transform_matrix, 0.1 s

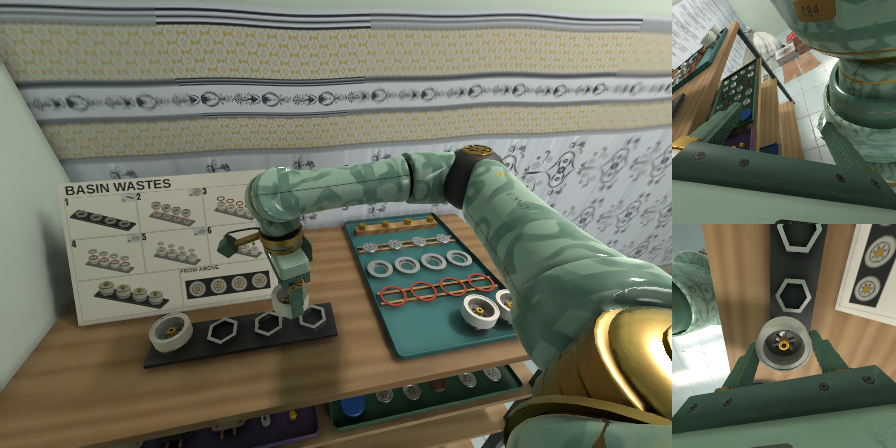R 492 -243 110, -1 0 -100, 96 -27 -1, 67. L 272 37 -19, -35 -82 -45, -53 57 -63, 110. Base. Head -43 33. Camera 170 -61 504, 61 -57 -54, -68 -73 0
right matrix: 0.267 0.964 -0.006 0.492 0.964 -0.267 -0.004 -0.243 -0.006 -0.005 -1.000 0.110; gripper: 0.067
left matrix: -0.775 -0.528 -0.348 0.272 -0.020 0.571 -0.821 0.037 0.632 -0.629 -0.453 -0.019; gripper: 0.110
base: 0.000 0.000 0.000
head: -0.749 0.575

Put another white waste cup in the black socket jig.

right matrix: 0.208 0.978 -0.001 0.524 0.978 -0.208 0.002 -0.201 0.002 -0.001 -1.000 0.110; gripper: 0.057
left matrix: -0.775 -0.528 -0.348 0.272 -0.020 0.570 -0.821 0.037 0.632 -0.630 -0.452 -0.018
